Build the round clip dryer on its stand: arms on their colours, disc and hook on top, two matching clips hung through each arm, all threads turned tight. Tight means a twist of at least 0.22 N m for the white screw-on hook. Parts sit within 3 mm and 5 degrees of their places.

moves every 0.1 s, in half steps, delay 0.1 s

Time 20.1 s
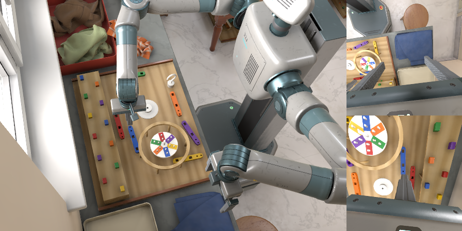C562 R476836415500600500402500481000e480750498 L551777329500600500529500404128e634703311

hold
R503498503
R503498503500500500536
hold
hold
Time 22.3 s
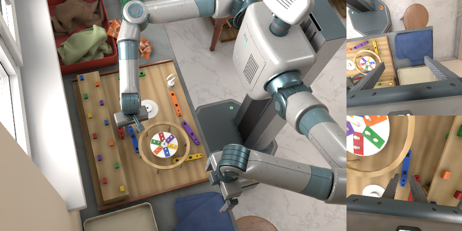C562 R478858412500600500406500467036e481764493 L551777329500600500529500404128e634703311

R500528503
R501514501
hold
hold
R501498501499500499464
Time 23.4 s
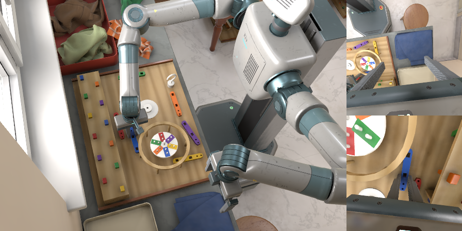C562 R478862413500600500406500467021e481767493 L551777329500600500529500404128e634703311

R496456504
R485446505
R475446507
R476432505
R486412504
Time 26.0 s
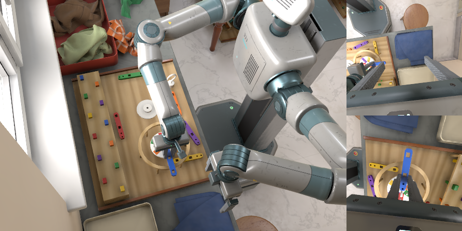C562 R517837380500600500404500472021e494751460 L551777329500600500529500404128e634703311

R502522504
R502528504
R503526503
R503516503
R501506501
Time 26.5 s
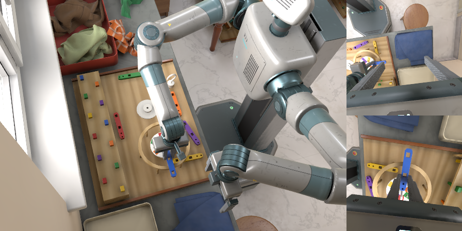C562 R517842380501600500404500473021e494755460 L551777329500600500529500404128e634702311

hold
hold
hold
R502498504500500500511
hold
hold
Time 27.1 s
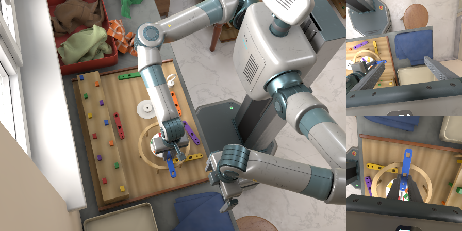C562 R517843380500600500404500472032e494755460 L551777329500600500529500404128e634702311

R501498501
R501488501
R501470501
R508458512499498501500
R520458529499494501500
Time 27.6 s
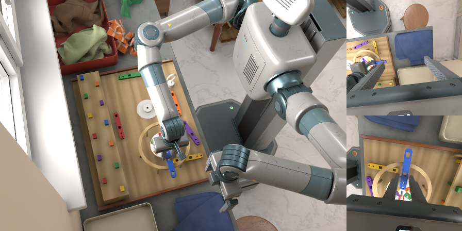C562 R517839380500600500404500472032e494752461 L551777328500600500529500404128e634702311

R540466557500488500500e487462526
R559470583500482500500e480462543
R574474602500478500504e478466548
R581480611500476500500
R576490607501478499500
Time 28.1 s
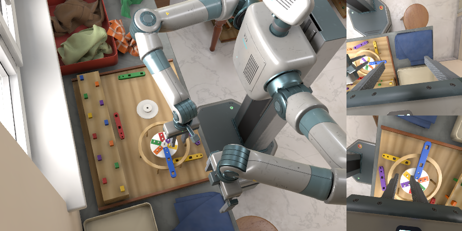C562 R529833397499600499408499460036e490744470 L551777329500600500529500404128e634703311

R569502597503480500500
R558520582503482500500
R549542566501486499500
R536564549501490499500
R524582533501494499500
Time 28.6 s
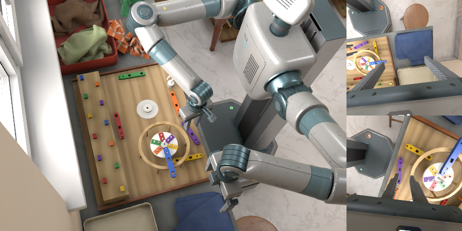C562 R542839414500600499414499449036e487747475 L551777329500600500529500404128e634703311

R514586518
R506580508
R503558503
hold
R502510504
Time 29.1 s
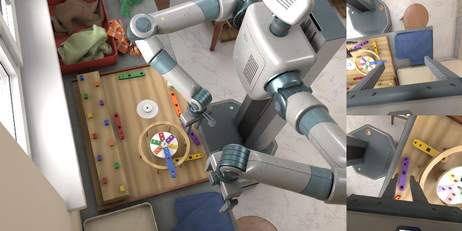C562 R543854416500600500415500447036e487758473 L551777328500600500529500404128e634703311

R500500503
hold
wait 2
R502514504
R502528504e501518499
R503540506e503524494 Le496500499
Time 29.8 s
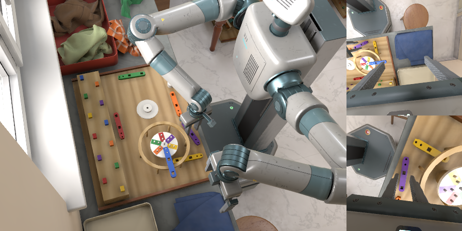C562 R543856417500600500415500447036e487760473 L551777329500600500529500404128e634702311

R502538504
R503530503
R501512501
R501504501
hold
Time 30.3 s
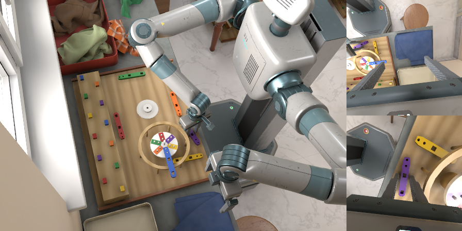C562 R543862417500600500415500447036e488763473 L551777328500600500529500404128e634702311

hold
R501498501500500500464
hold
hold
hold
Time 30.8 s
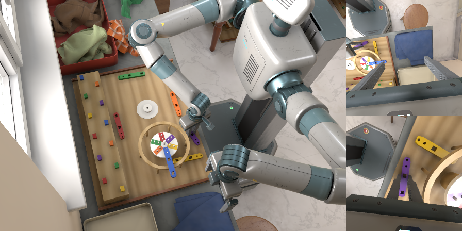C562 R543862417500600500415500447021e488763473 L551777329500600500529500404128e634702311

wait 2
R500476503
R500448503
R499412501500504500500
R499390501500510500500
R494394500500518500500
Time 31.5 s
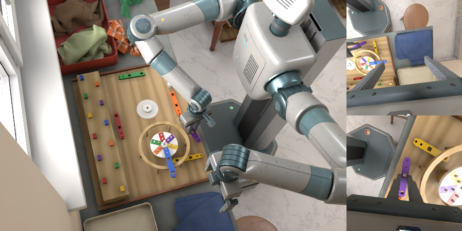C562 R543850417500600500414500449021e487755474 L551777329500600500529500404128e634702311

R489412498500528500500e499440513
R481442494500544500500e498456514
R475466488500560500500
R468482487500574500500
R465486485500586500500
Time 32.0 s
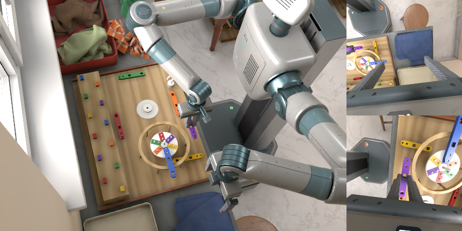C562 R539837415500600500401500483021e487746477 L551777329500600500529500404128e634703311

R461488484500592500500
R461488484499594501500
R461490484499592501500
R464492483499590501500e497494506
R471502487500572500500e499500501
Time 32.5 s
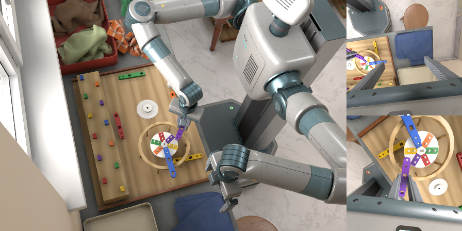C562 R530835410500600500414500551021e486745479 L551777329500600500529500404128e634703311

R480512493500552500500
R490514496499528501500
hold
hold
R502498504500500500500
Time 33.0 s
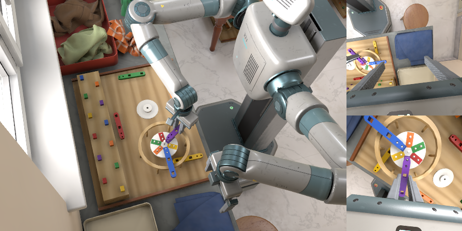C562 R527837409499600500428500570021e486746479 L551777329500600500529500404128e634702311

hold
R500500503
R500512503
R502524504
R502530504
R502526504
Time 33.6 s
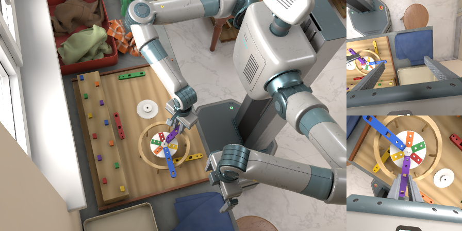C562 R527841409500600500428500570021e485748479 L551777329500600500529500404128e634702311

R501516501
hold
hold
hold
R500500503499502499511
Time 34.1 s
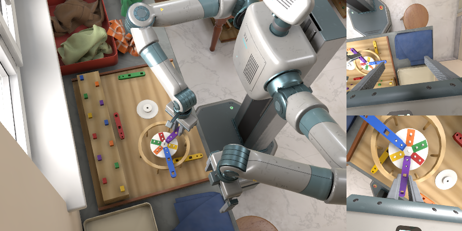C562 R527843409500600500428500570021e485750479 L551777329500600500529500404128e634702311

hold
hold
R503498503500500500500
R503494503
R501476501
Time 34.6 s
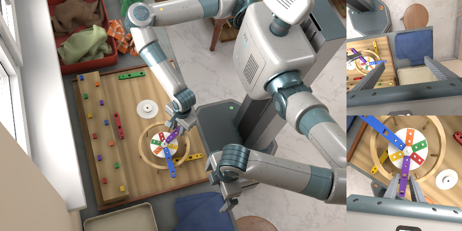C562 R527843409500600500429500570032e485750479 L551777329500600500529500404128e634702311

R497458506
R483456528500504500500
R465470557500510500500
R442490591500518500500e473484602
R426504614500522500504
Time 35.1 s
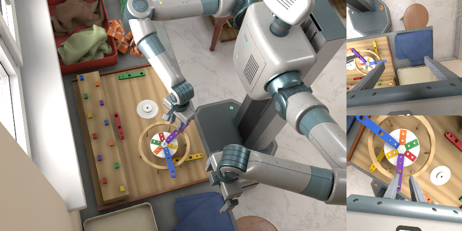C562 R522836417500600500432500574032e483745489 L551777328500600500529500404128e634702311

R417514630500526500500
R416520634500526500500
R416526634500526500500e492512655
R415528633501526501500
R415530633503526500500
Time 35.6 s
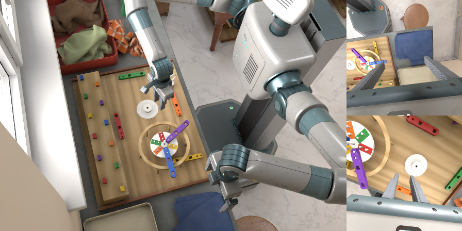C562 R503841446500600499448501586036e479747523 L551777329500600500529500404128e634703311

R415530633503526500500
R415532633500524500500e528520636
R415532633501524501500e533514627
R416534632501526501500e539514621
R420536627501526501500e541522607
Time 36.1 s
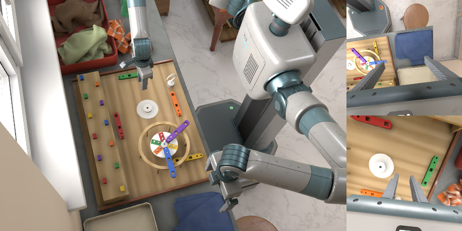C562 R484848474501600500466501594036e485751554 L551777329500600500529500404128e634703311

R433536607501520501500e535522583
R450532579501514501500e525520555
R474520544500508500500e513510525
R488508519
hold
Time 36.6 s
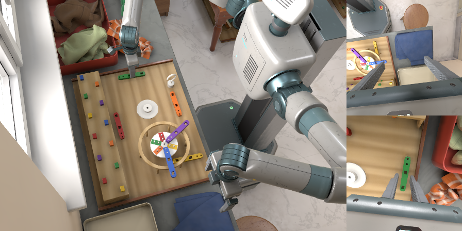C562 R473855490501600500476501597036e491754567 L551777329500600500529500404128e634703311

hold
hold
R501514501
R503530503
R503542503
R501540501
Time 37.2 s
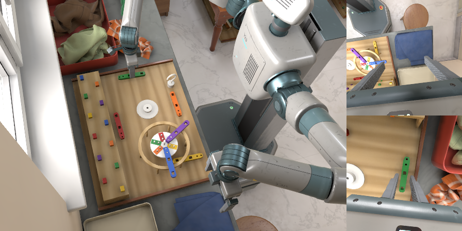C562 R474858490501600500476500597036e490757566 L551777329500600500529500404128e634703311

R501526501
R501514501500500503500
hold
hold
hold
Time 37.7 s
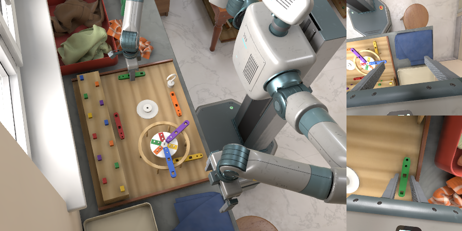C562 R474863490500600500476500597036e490759566 L551777329500600500529500404128e634703311

R501498501500500500464
hold
hold
hold
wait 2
R503482500
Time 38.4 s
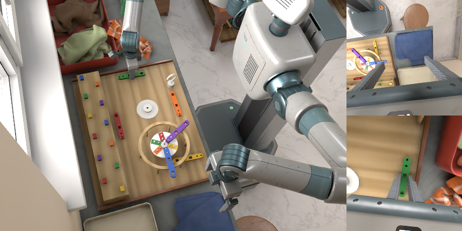C562 R474863490500600500476500597021e490759566 L551777329500600500529500404128e634703311

R503464497500496500500
R505454480500484500500
R509456460500466500500
R515460436500446500500e475474445
R519462420500432500500e470472429
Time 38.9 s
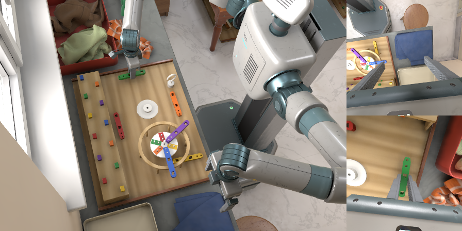C562 R475855484500600500459500591021e488755562 L551777329500600500529500404128e634703311

R521464408500424500500e468474417
R522468407500422500500e470482414
R522468407499422499500e473484408
R522468407499420499500
R521470406499420499500
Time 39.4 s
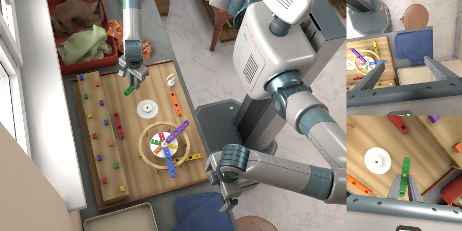C562 R480847462500600500412500548021e482749543 L551777329500600500529500404128e634702311

R522474407499420501500
R519474407499422501500
R522472407499420501500
R521472408500420500500
R522474407500420500500e497490408
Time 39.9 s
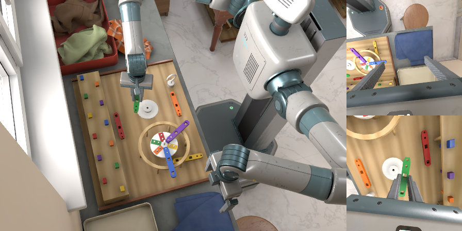C562 R484842443500600500400500495021e479747523 L551777329500600500529500404128e634702311

R521476408500420500500e501490406
R521476406500420500500
R522476407499420499500
R522478407497420500500
R521482408499420501500
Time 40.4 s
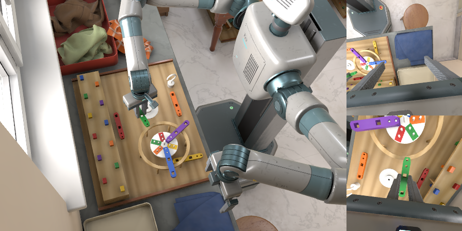C562 R488837422500600500421500438021e480746503 L551777328500600500529500404128e634703311

R521486408499420501500
R521490408500422500500
R520496415500428500500
R515506436499444501500
R511514458499462501500
